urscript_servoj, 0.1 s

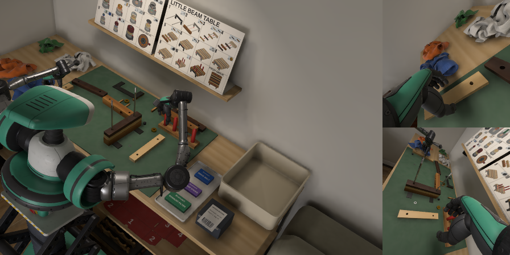R joints 99 47 -58 91 101 -86 -17, 539 -145 1091, 0 0 -100, 45 89 0, 52, tips 15 13 124, 21 80 125, 4 80 125, -13 81 122, -27 83 110. L joints 63 76 -52 91 45 -99 99, 491 565 876, 1 0 -100, 1 -100 0, 53, tips 15 -13 124, 21 -81 125, 4 -81 125, -13 -82 121, -28 -84 109. Torso joints 193. Base. Camera -521 -910 2232, 64 37 -67, 60 -79 14
servoj([1.7335, 0.8211, -1.0076, 1.5906, 1.7651, -1.4992, -0.2900]) # right
rq_move(116) # right
set_thumb([0.015, 0.013, 0.124]) # right
set_index([0.021, 0.080, 0.125]) # right
set_middle([0.004, 0.080, 0.125]) # right
set_ring([-0.013, 0.081, 0.122]) # right
set_little([-0.027, 0.083, 0.110]) # right
servoj([1.1048, 1.3291, -0.9007, 1.5905, 0.7825, -1.7224, 1.7335]) # left
rq_move(113) # left
set_thumb([0.015, -0.013, 0.124]) # left
set_index([0.021, -0.081, 0.125]) # left
set_middle([0.004, -0.081, 0.125]) # left
set_ring([-0.013, -0.082, 0.121]) # left
set_little([-0.028, -0.084, 0.109]) # left
set_torso([0.193])
set_base([0.000, 0.000, 0.0000])

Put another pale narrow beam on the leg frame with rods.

rq_move(115) # right
set_index([0.021, 0.081, 0.125]) # right
set_ring([-0.013, 0.080, 0.122]) # right
set_little([-0.027, 0.083, 0.109]) # right
servoj([1.0931, 1.3317, -0.9039, 1.5941, 0.7832, -1.7120, 1.7435]) # left
set_thumb([0.015, -0.012, 0.124]) # left
set_base([0.000, 0.000, -0.0004])
